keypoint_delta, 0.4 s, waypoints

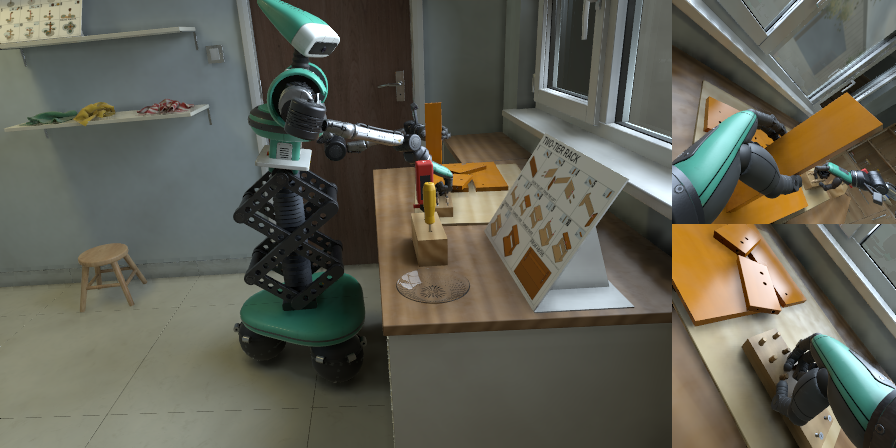R 276 514 1499, 0 100 0, 94 -1 35, 6, tips 18 32 106, 18 63 108, 6 43 75, -10 40 66, -21 39 60. L 341 399 1899, -22 1 -98, -98 0 22, 54, tips 15 -11 124, 23 -80 125, 6 -80 125, -10 -43 56, -22 -42 51. Base. Camera 1291, -3 36 93, 100 9 0

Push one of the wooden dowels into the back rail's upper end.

R500500500506499502494499498t500505500i501491499m500500500r500500499l500499500 L500500500514500497485499503t502469494i499515498m499515496r500501500l501500500 B500500500
